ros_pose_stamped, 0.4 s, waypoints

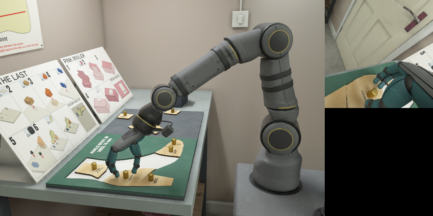R 455 205 854, 2 4 -100, 87 49 3, 32, tips 13 17 104, 20 61 105, 5 61 105. Base. Camera 179 843 1244, 25 -92 -31, -97 -25 -3
pose: {position: {x: 0.4545, y: 0.2051, z: 0.8539}, orientation: {x: -0.505, y: -0.863, z: -0.020, w: 0.002}}
gripper: {position: 0.0317}
thumb: {thumb_x: 0.0125, thumb_y: 0.0171, thumb_z: 0.1042}
index: {index_x: 0.0204, index_y: 0.0614, index_z: 0.1050}
middle: {middle_x: 0.0051, middle_y: 0.0615, middle_z: 0.1054}
base: {forward: 0.0000, left: 0.0000, turn_left: 0.000}

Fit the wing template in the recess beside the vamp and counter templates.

pose: {position: {x: 0.4712, y: 0.1328, z: 0.8857}, orientation: {x: -0.502, y: -0.865, z: -0.020, w: 0.002}}
gripper: {position: 0.0323}
thumb: {thumb_x: 0.0121, thumb_y: 0.0163, thumb_z: 0.1042}
index: {index_x: 0.0203, index_y: 0.0615, index_z: 0.1049}
middle: {middle_x: 0.0051, middle_y: 0.0619, middle_z: 0.1054}
base: {forward: 0.0008, left: 0.0000, turn_left: 0.000}
